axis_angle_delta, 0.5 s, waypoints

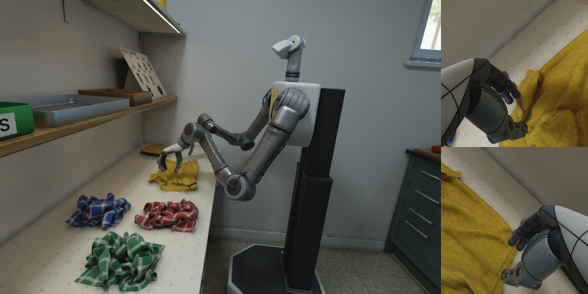R 595 -205 871, 4 0 -100, 97 22 4, 40, tips 14 23 134, 25 79 136, 6 79 135, -12 79 132. L 597 94 878, 4 -1 -100, -100 9 -4, 40, tips 14 -22 134, 25 -79 135, 6 -78 135, -12 -80 131. Base. Camera 275 1207 1313, 7 -96 -26, -99 -9 7

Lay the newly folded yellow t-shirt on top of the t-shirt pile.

right position: 9.1 0.2 -0.7; rotation: 0.20 0.11 0.97 2.5; thumb: 0.0 0.0 0.0; index: 0.0 0.1 -0.1; middle: 0.0 0.1 0.0; ring: 0.0 0.0 0.0
left position: 8.3 -0.1 -1.1; rotation: 0.70 0.10 -0.71 0.7; gripper: 4.0; thumb: 0.0 0.0 0.0; index: 0.0 -0.1 0.0; middle: 0.0 -0.1 0.0; ring: 0.0 0.0 0.0
base: 0.0 0.0 0.0
